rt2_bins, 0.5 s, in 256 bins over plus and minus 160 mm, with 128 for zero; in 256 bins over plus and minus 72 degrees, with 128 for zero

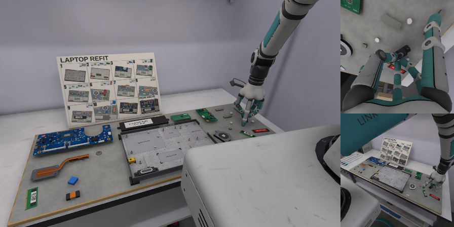R 600 -277 64, 0 0 -100, -41 -91 0, 10, tips 0 -12 146, 95 -31 143, 7 11 146, -7 12 146, -89 -29 145. Base. Camera -6 292 501, 81 -27 -52, -29 -96 5

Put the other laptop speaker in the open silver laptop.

0 107 161 142 128 128 168 255 128 128 128 128 128 128 128 128 128 128 128 128 128 128 128 128 128 128
